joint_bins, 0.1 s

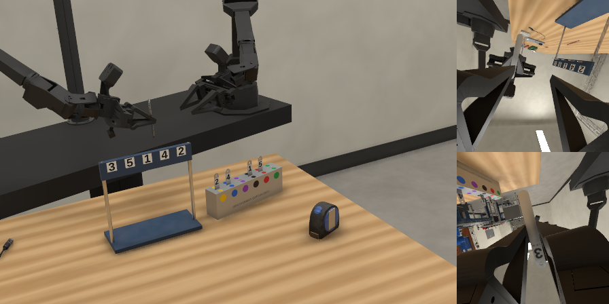R joints 39 11 115 -77 -39 55, 373 -57 199, 17 93 -34, -99 17 -3, 12. L joints 34 22 97 -88 -54 64, 414 30 216, -1 -97 -26, 100 -2 1, 50. Camera 1537 -703 647, -74 56 -38, 62 79 -5

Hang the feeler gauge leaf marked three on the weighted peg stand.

131 120 142 162 141 100 7 128 130 125 128 127 128 192
